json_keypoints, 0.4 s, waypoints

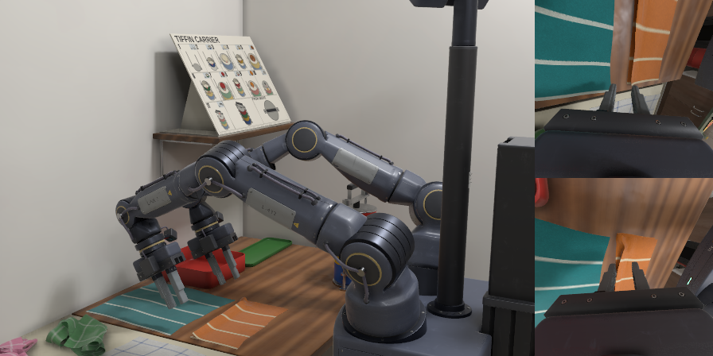R 517 -24 76, -45 -3 -89, -85 -28 44, 28. L 542 158 70, -50 1 -87, -87 1 50, 27. Base. Camera -327 1354 625, 46 -87 -18, -88 -47 1
{"right": {"points": [571.4, -20.3, 182.6, 537.3, -17.2, 65.0, 496.3, -30.9, 86.5]}, "left": {"points": [601.5, 156.9, 173.8, 521.6, 158.0, 81.2, 562.6, 157.6, 57.8]}, "base": [0.0, 0.0, 0.000]}

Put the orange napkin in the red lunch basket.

{"right": {"points": [534.2, 1.5, 207.0, 517.2, 13.8, 85.8, 475.5, -17.5, 100.6]}, "left": {"points": [600.1, 170.8, 190.6, 527.6, 171.9, 91.5, 574.8, 171.5, 70.5]}}
